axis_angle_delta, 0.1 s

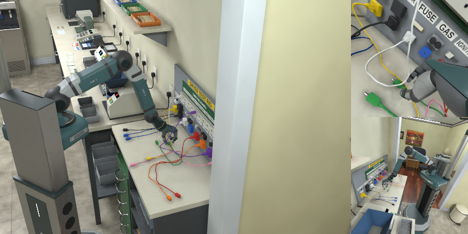R 550 -290 848, 4 6 -100, 79 -61 0, 13, tips 15 27 124, 15 67 125, 7 43 74. Base. Camera -946 -1194 2007, 75 44 -50, 50 -86 0

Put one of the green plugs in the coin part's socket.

position: 0.3 0.5 -1.0; rotation: -0.01 0.02 1.00 0.5; thumb: 0.0 0.0 0.0; index: 0.0 -0.1 -0.1; middle: 0.0 0.0 -0.1
base: 0.0 0.0 0.0
